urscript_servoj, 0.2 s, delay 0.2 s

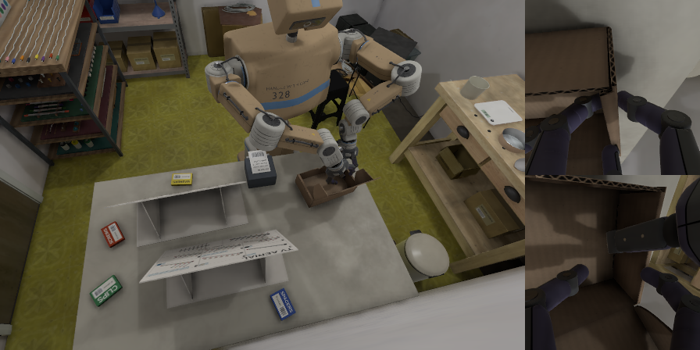R joints 95 -2 -109 75 -42 8 86, 434 82 62, 10 49 -87, 4 87 50, 54, tips 0 -33 146, 0 38 147. L joints 101 9 -118 110 -65 -24 93, 417 124 32, 42 -1 -91, 11 99 3, 4, tips 0 10 144, 0 -10 146. Torso joints 509. Base. Camera 757 -509 973, -44 27 -85, 44 90 6
servoj([1.6571, -0.0370, -1.9079, 1.3005, -0.7282, 0.1428, 1.4961]) # right
rq_move(145) # right
set_thumb([0.000, -0.033, 0.146]) # right
set_index([0.000, 0.038, 0.147]) # right
servoj([1.7668, 0.1554, -2.0636, 1.9238, -1.1322, -0.4205, 1.6262]) # left
rq_move(248) # left
set_thumb([0.000, 0.010, 0.144]) # left
set_index([0.000, -0.010, 0.146]) # left
set_torso([0.509])
set_base([0.000, 0.000, 0.0000])

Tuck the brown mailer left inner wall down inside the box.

servoj([1.6320, -0.0732, -1.9401, 1.2543, -0.7468, 0.1427, 1.4873]) # right
rq_move(174) # right
set_thumb([0.000, -0.034, 0.146]) # right
set_index([0.000, 0.007, 0.142]) # right
servoj([1.7554, 0.1538, -2.0681, 1.9132, -1.1248, -0.4269, 1.6172]) # left
rq_move(255) # left
set_thumb([0.000, -0.005, 0.137]) # left
set_index([0.000, 0.007, 0.137]) # left
set_torso([0.508])
